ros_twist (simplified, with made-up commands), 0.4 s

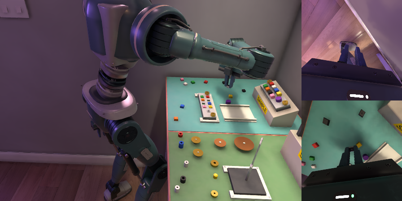R 509 -163 863, 10 2 -100, 24 -97 0, 14. L -7 320 404, -3 -1 -100, 100 1 -3, 21. Base. Camera -357 -784 1454, 45 69 -57, 84 -54 1

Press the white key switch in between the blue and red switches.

right_twist: {linear: {x: -0.137, y: -0.012, z: -0.001}, angular: {x: 0.00, y: -0.01, z: 0.65}}
right_gripper: {position: 0.007}
left_twist: {linear: {x: 0.000, y: 0.000, z: 0.000}, angular: {x: 0.00, y: 0.00, z: 0.00}}
left_gripper: {position: 0.021}
cmd_vel: {linear: {x: 0.000, y: 0.000}, angular: {z: 0.000}}
